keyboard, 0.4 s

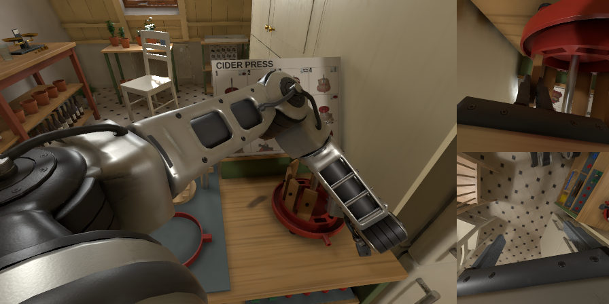R 433 111 -105, 0 100 0, -62 0 78, 110. L 301 438 405, 17 48 86, -98 0 20, 11. Base. Head 52 37. Camera 540, 0 60 80, 100 0 0

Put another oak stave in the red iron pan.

L> f9 x11
